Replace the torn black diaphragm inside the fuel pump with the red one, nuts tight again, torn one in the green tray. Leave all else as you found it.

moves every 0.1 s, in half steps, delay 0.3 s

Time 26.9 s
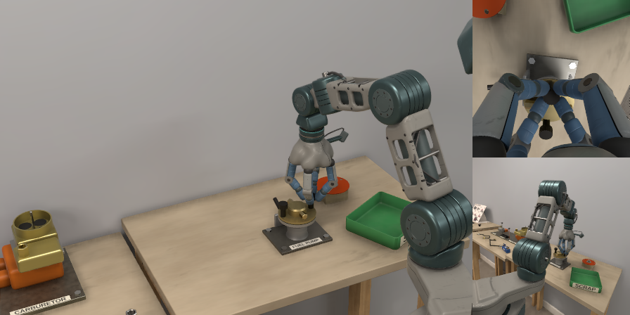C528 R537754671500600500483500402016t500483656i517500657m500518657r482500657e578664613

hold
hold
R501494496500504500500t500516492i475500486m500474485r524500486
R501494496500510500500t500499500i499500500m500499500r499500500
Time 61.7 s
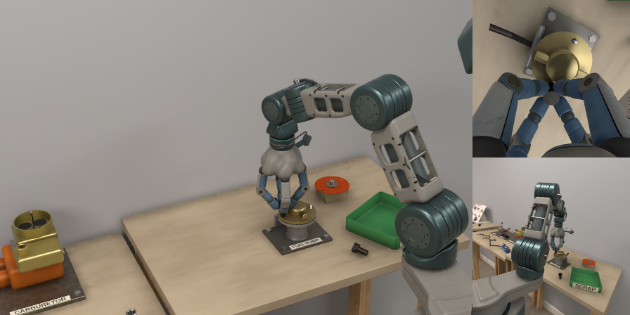C528 R519755664500600500510500400016t500483656i517500656m500518657r482500656e568666612

R501498496502506501500t500522487i466500476m500465475r533500477
R501498496502512501500t500508497i487500494m500487494r512500494
R501498496502526501500t500499500i501500500m500501500r499500500
R501500498500544500500t500497500i503500500m500503500r497500500
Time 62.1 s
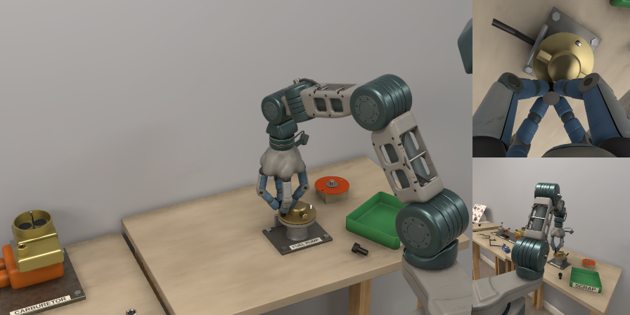C528 R519755664500600499514499401016t500483656i517500656m500518657r482500656e568666612

R501500498500572500500t500495499i505500499m500505499r495500499
R503500497500596500500t500494500i506500499m500507499r494500500
R504500495500608500500i506500500m500507500r495500501
R501502496500610500500t500497501i504500501m500504500e482510512
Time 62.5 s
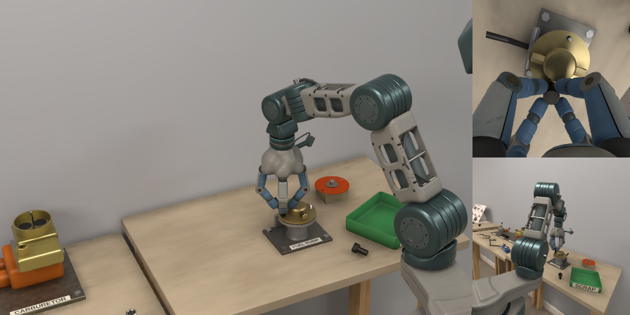C528 R519755664500600500489500401023t500480657i521500657m500521658r480500657e568666612

R501502496500610500500
R502502499500612500500
R501500496500612500500m500499500r499500500
R501500496500610500500
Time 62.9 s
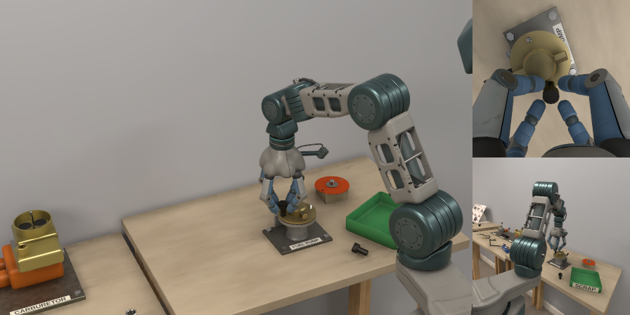C528 R519755664500600500423500436034t500474657i526500657m500527657r474500657e567665611

R503500497500610500500
R503500497500612500500
R501502496500612500500
R501502496500610500500
